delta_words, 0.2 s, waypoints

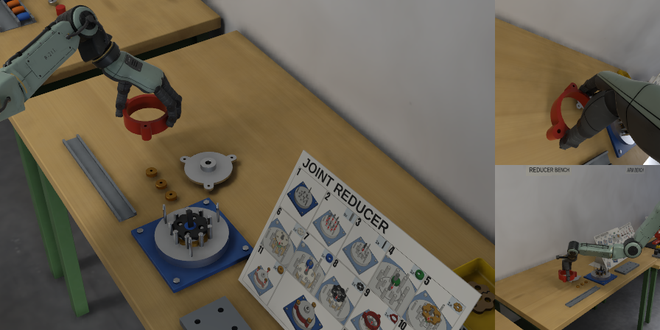R -231 1037 1380, -1 100 0, 100 1 -6, 104, tips 20 -6 149, 28 118 150, 5 117 150, -16 114 145. Base. Camera 1975, 0 66 76, 100 0 0

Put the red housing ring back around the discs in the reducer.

R right 20 up 16 near 49 tipaway 0 close 15t502549501i499470503m501481499r500500500
